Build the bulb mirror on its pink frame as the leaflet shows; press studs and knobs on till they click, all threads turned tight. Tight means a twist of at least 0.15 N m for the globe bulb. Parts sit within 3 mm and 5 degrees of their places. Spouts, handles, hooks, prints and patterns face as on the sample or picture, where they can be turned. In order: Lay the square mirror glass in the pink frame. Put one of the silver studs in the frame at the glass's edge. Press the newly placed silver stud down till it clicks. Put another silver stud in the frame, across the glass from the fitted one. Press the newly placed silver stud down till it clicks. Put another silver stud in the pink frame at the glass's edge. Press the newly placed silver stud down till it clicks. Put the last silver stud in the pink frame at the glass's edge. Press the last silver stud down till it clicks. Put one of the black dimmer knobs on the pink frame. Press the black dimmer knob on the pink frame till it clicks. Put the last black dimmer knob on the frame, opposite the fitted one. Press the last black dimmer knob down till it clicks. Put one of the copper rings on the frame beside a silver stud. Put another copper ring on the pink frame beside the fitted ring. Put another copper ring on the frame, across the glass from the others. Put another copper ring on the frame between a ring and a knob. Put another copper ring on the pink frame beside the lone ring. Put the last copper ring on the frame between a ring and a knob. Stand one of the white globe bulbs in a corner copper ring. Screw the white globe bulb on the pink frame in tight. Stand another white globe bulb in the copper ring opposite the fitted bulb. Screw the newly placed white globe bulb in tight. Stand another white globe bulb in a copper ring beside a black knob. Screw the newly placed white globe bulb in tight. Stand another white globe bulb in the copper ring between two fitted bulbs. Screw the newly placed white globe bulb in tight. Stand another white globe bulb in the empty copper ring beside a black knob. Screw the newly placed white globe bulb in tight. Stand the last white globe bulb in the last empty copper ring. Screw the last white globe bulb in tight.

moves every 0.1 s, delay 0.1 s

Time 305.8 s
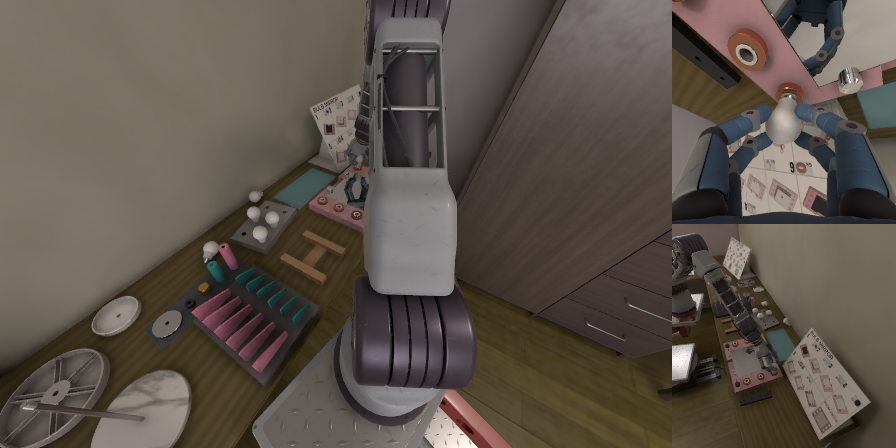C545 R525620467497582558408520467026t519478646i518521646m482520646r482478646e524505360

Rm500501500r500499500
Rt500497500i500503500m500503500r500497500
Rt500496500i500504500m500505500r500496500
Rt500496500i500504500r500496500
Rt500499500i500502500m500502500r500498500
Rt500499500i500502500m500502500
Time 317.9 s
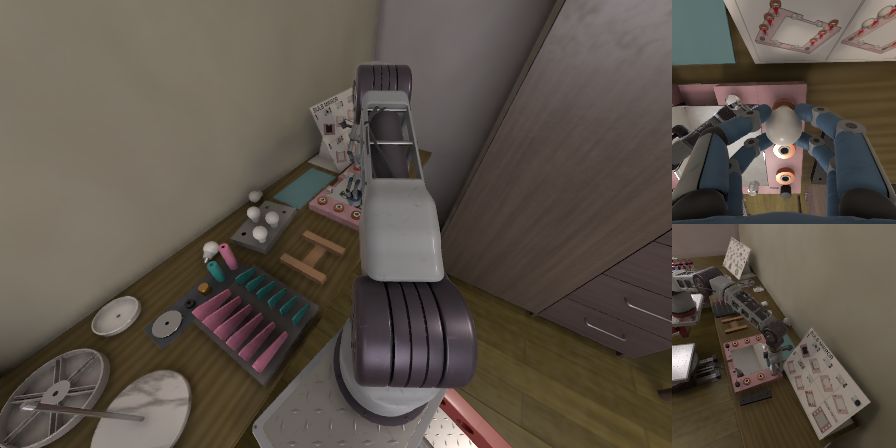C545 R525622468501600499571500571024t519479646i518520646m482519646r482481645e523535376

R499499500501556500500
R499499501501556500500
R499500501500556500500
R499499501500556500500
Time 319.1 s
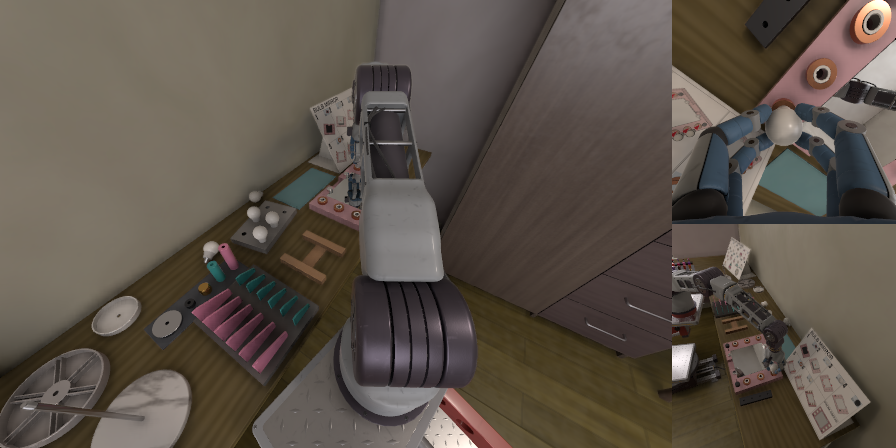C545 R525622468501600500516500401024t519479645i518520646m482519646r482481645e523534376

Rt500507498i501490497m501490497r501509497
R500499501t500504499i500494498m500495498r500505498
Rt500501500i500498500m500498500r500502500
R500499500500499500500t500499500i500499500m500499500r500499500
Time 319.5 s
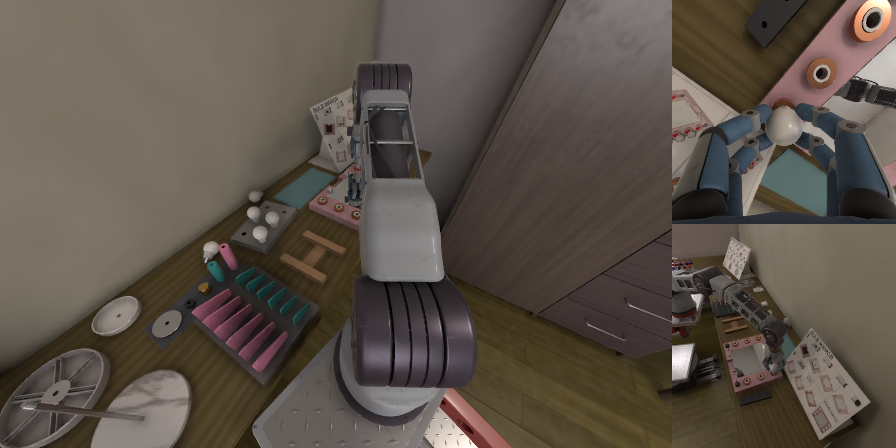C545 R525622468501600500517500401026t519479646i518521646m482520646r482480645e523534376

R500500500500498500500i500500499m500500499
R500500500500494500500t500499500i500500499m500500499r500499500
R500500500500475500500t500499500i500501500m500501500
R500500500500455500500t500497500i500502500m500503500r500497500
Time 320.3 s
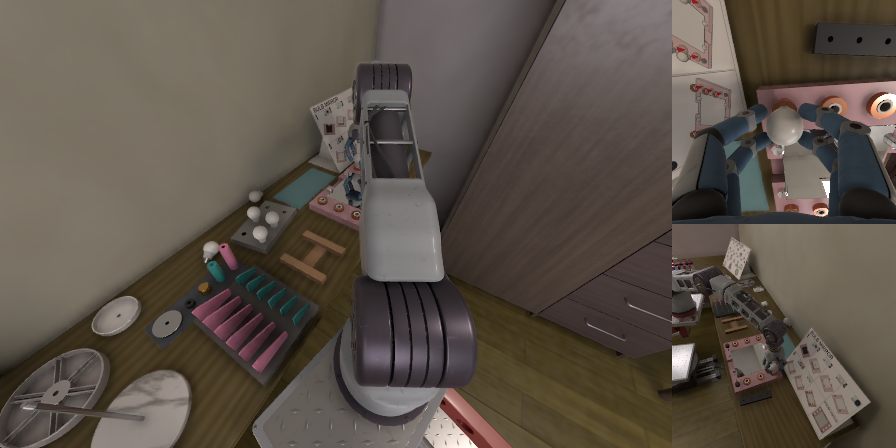C545 R525622468501600500592499461034t519475646i518525646m482524646r482476646e523534376

R500500500500444500500t500499500m500503500r500498500
R500500500500444500500m500503501r500498501
R500500500500444500500r500498501
R500500500500444500500t500499501i500501501
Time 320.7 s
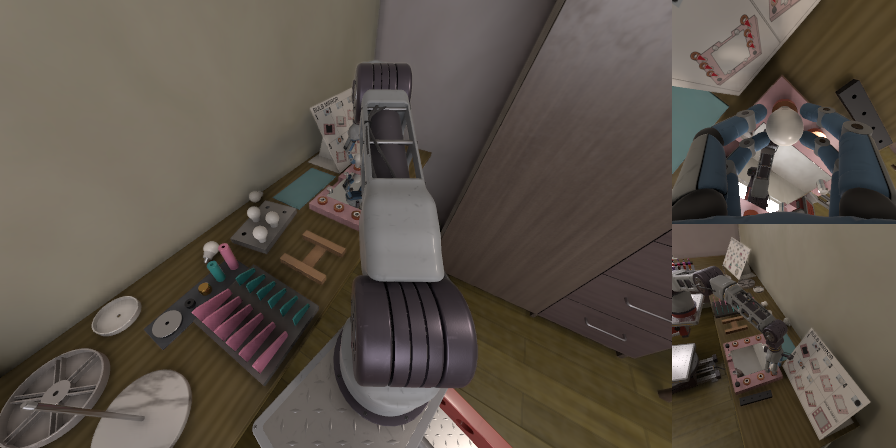C545 R525622468501600500591499542036t519474646i518526646m482527647r482474646e523534376

R500500500500444500500r500499500
R500500500500444500500i500501500
R500500500499444500500
R500500500499444500500
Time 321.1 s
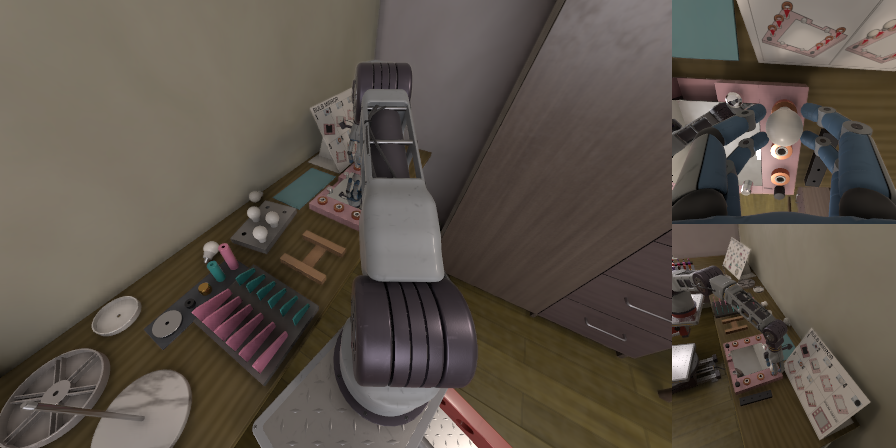C545 R525622468501600500528500596038t519473647i518527647m482527647r482473646e523534376

R500501500500444500500
R500500500500444500500
R500500500500444500500
R500500500500444500500
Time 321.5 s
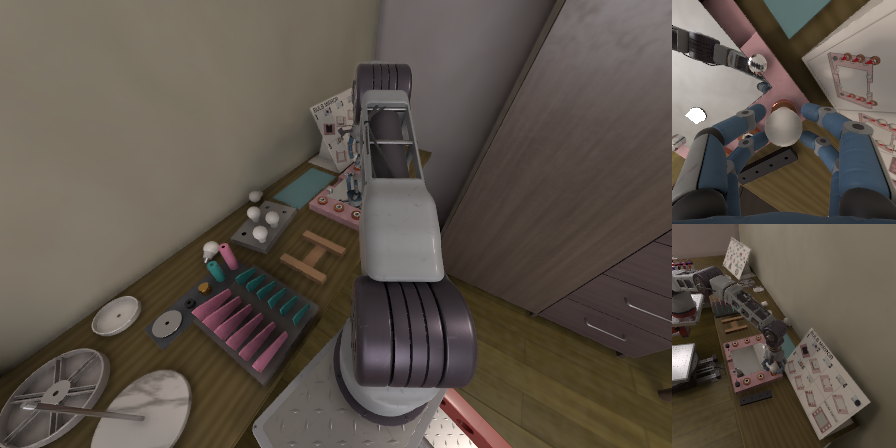C545 R525622468501600500439501579038t519473647i518527646m482527647r482473646e523534376

R501499500500445500500
R500500500499445500500
R500500500499444500500
R500501500500444500500
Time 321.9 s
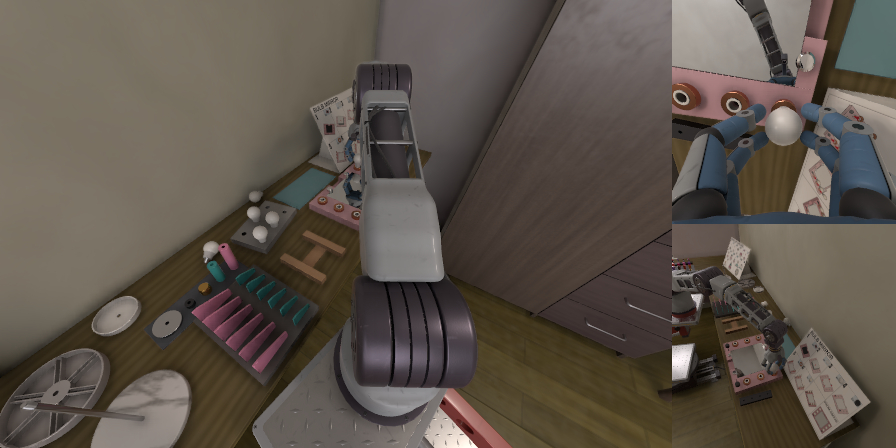C545 R525622468501600500402501518038t519473647i518527646m482527647r482473646e523535376

R500500500500444500500
R500500500500444500500
R500500500500444500500
R500499500500444500500
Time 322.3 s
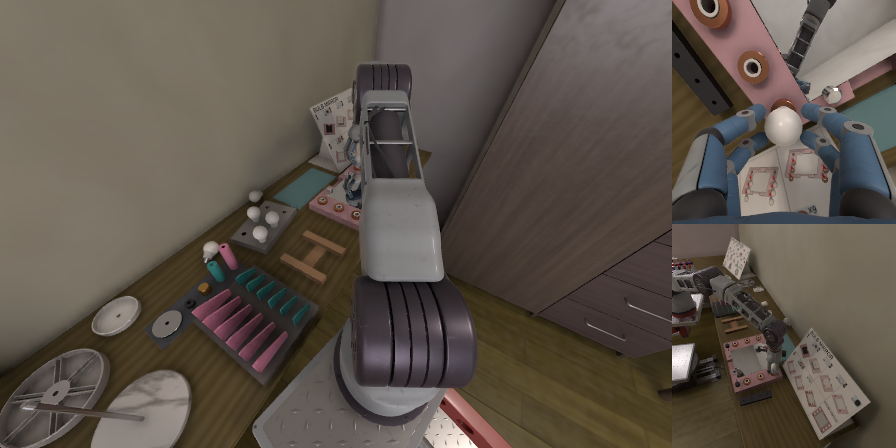C545 R525622468501600500421501438038t519473647i518527646m482527647r482473646e523534376

R500500500500444500500
R500500500500448500500
R500500500500467500500
hold
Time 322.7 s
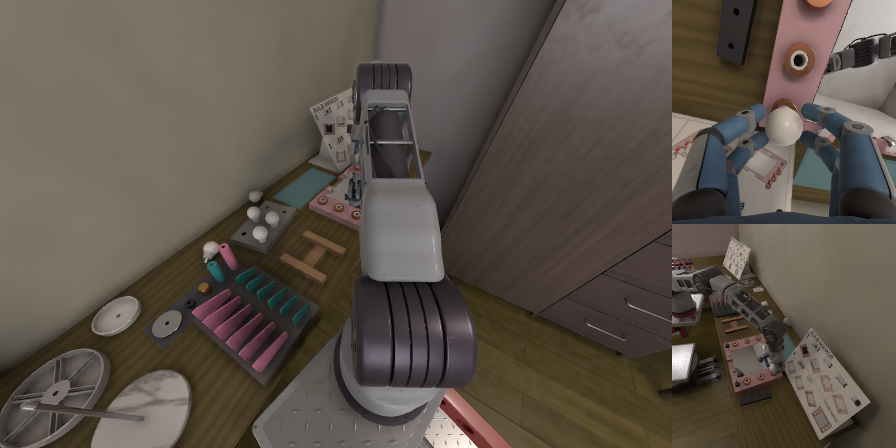C545 R525622468501600500480500402038t519473647i518527646m482527647r482473646e523534376

hold
hold
Rt500504500i500497500m500496500r500503500
Rt500506500i500496500m500495500r500505500
R500500500500501500500i500496500m500495500
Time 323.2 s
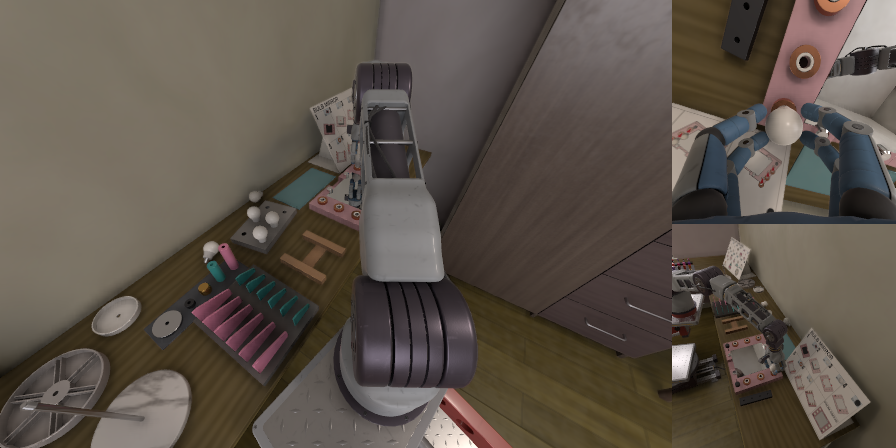C545 R525622468501600500481500402033t519476647i518525646m482525647r482475646e523534376

R500500500500506500500i500496500m500496500r500504500
R500500500500525500500t500506498i500492498m500492498r500507498
R500500500500545500500t500509497i500489497m500489496r500511497
R500500500500554500500t500505498i500496499m500495498r500504499
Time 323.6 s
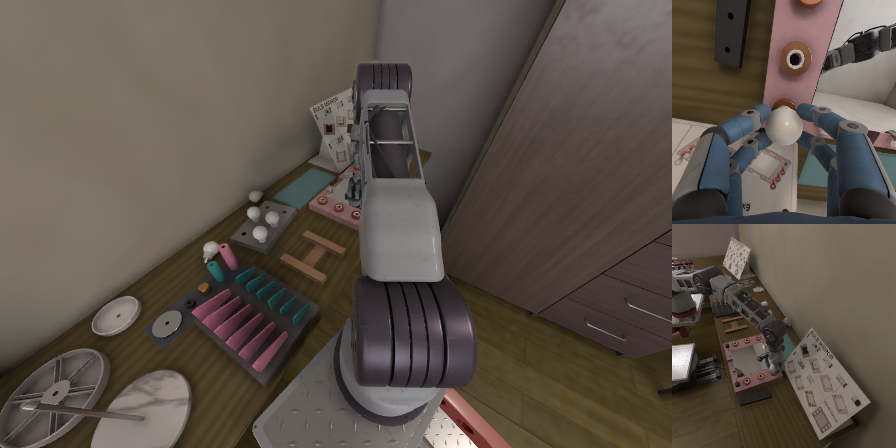C545 R525622468501600500439501421025t519480646i518521646m482520646r482480646e523534376

R500499500500556500500
R500499500500556500500
R499500500500556500500
R499500500500556500500i500496499m500495499r500504499
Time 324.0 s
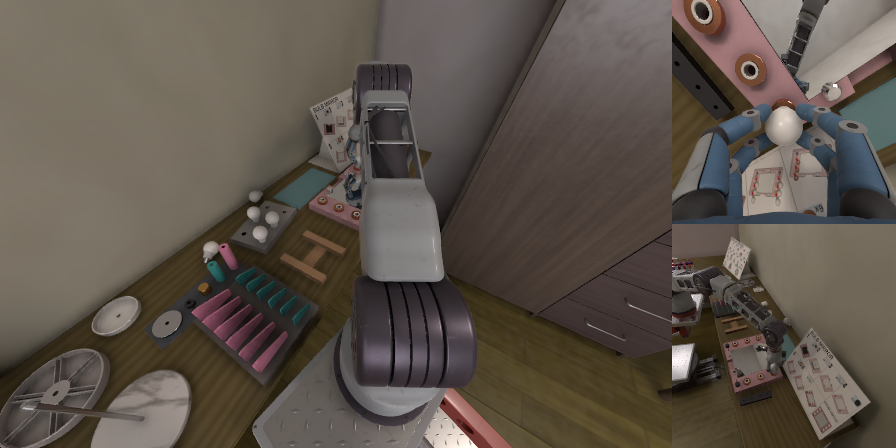C545 R525622468501600500400501493026t519479646i518521646m482520646r482480646e523535376

R500499500500556500500t499505498r500505498
R500499500500556500500t499506498i500495498m500494498r500506498
R500500500500556500500
R499500500500556500500
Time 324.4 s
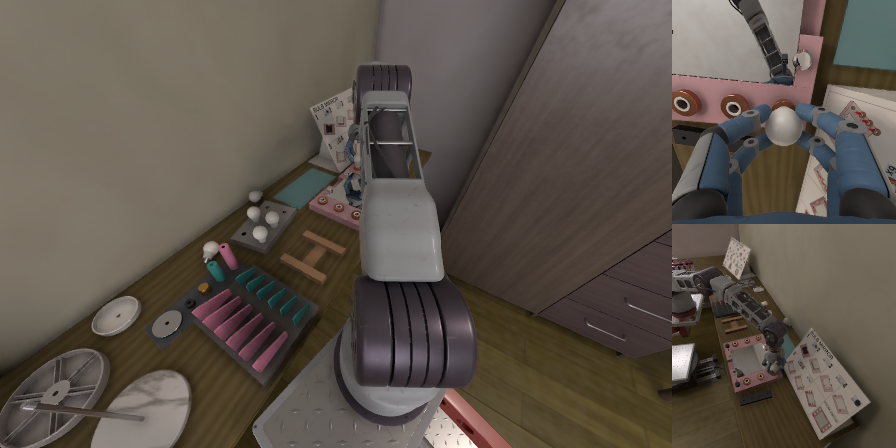C545 R525622468501600500428501570025t518479646i518520645m482520646r482480646e523535376

R499499500500556500500i500494498m500493498r500506498
R499499500500556500500t500507498m500492498r500507498
R499499500500556500500r500508498
R499499500500556500500
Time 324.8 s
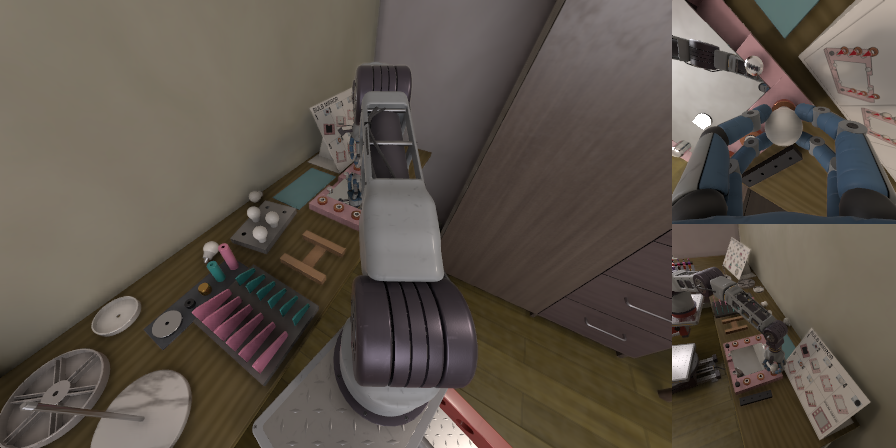C545 R525623468501600499494501600025t518480646i518520645m482520646r482480646e523535377

R499499500501556500500r500507498
R499499500501556500500
R499499500500556500500t500505498i500496499m500494498r500505498
R499499501500556500500t500504499m500495498r500504499
